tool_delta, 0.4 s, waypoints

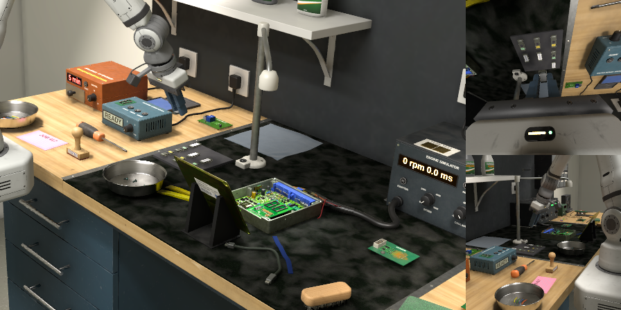R -95 649 1840, 30 91 28, -68 0 74, 15. Camera 796, 2 38 92, 100 -6 0

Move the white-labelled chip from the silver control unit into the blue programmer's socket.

R479646513499502498485
